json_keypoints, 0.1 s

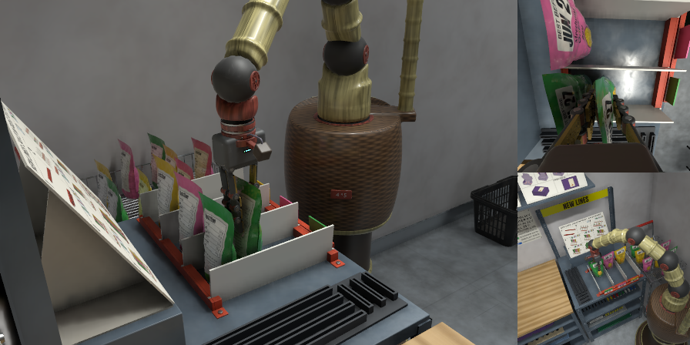R 655 -199 129, -1 1 -100, -70 71 1, 29. Base. Camera 1493 -22 600, -90 -15 -40, -15 99 -3
{"arm": {"points": [656.4, -199.3, 249.0, 672.2, -215.9, 128.8, 638.0, -181.2, 129.3]}, "base": [0.0, 0.0, 0.000]}

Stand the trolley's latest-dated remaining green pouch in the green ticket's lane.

{"arm": {"points": [656.2, -199.5, 242.1, 672.2, -215.8, 121.9, 638.8, -181.9, 122.3]}, "base": [-0.1, -0.1, 0.000]}
